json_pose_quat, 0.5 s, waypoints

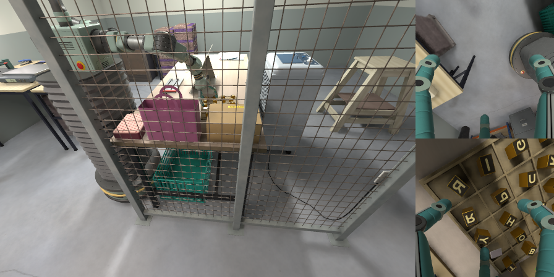R 159 -697 49, 6 -28 -96, -75 -64 14, 113, tips 0 -65 147, 56 32 147, -56 32 146. L 467 414 270, 0 0 -100, 0 -100 0, 142, tips 0 82 147, 71 -41 147, -71 -41 147. Base. Camera -905 -906 579, 76 16 -63, 17 -98 -5
{"right": {"position": [0.159, -0.697, 0.049], "rotation": [0.119, 0.901, -0.408, 0.085], "gripper": 0.113, "thumb": [0.000, -0.065, 0.147], "index": [0.056, 0.032, 0.147], "middle": [-0.056, 0.032, 0.146]}, "left": {"position": [0.467, 0.414, 0.270], "rotation": [0.001, -1.000, 0.001, 0.002], "gripper": 0.142, "thumb": [0.000, 0.082, 0.147], "index": [0.071, -0.041, 0.147], "middle": [-0.071, -0.041, 0.147]}, "base": [0.000, 0.000, 0.000]}

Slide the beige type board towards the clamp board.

{"right": {"position": [0.160, -0.698, 0.032], "rotation": [0.128, 0.900, -0.407, 0.091], "index": [0.055, 0.032, 0.147], "middle": [-0.056, 0.032, 0.147]}, "left": {"position": [0.467, 0.413, 0.270], "rotation": [0.000, -1.000, 0.001, 0.002]}}
